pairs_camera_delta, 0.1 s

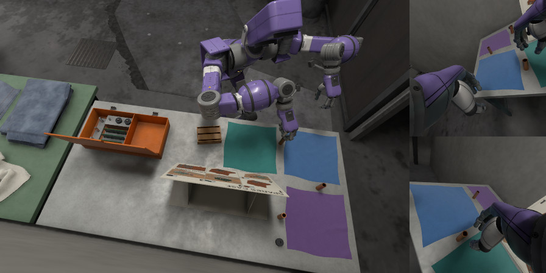R 357 -20 964, -1 46 89, 38 82 -42, 32, tips 15 23 124, 24 70 125, 7 71 126, -10 40 66. L 533 -160 992, 0 46 89, -32 -84 43, 33, tips 15 -23 124, 24 -70 125, 6 -71 125, -10 -40 66. Base. Camera 955, 1 -46 -89

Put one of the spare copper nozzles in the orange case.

R: position x=+14 y=+12 z=+15 rotation rx=+0.0 ry=-0.3 rz=-0.2 grip=-1 thumb thumb_x=+0 thumb_y=+1 thumb_z=+0 index index_x=+0 index_y=+0 index_z=+1 middle middle_x=+0 middle_y=+0 middle_z=+0 ring ring_x=+0 ring_y=+1 ring_z=-1 | L: position x=+0 y=+0 z=+0 thumb thumb_x=+0 thumb_y=+0 thumb_z=+0 ring ring_x=+0 ring_y=+0 ring_z=+0 | base forward=+0 left=+0 turn_left=+0.0
